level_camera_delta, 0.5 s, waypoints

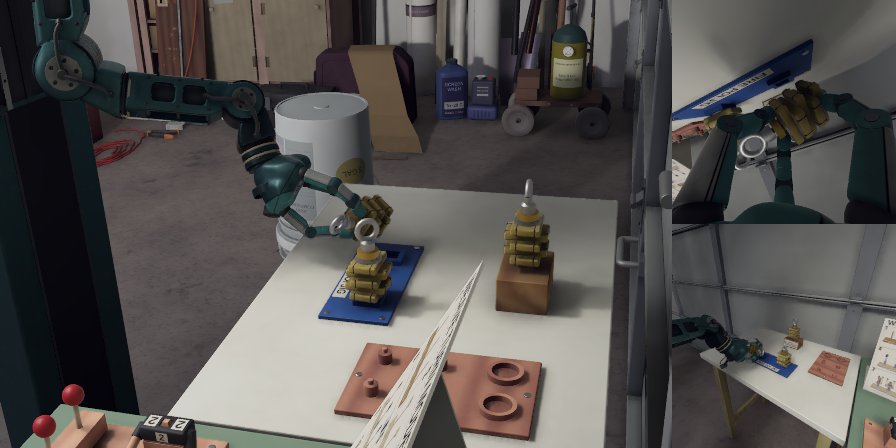R -8 571 1268, 85 46 -26, 53 -73 43, 49, tips 0 -20 155, 46 27 152, -22 13 154. Base. Camera 647, -2 42 91, 100 5 0

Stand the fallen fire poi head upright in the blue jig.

R518490494445465510486t500522490i462491490m539488476 B500500499
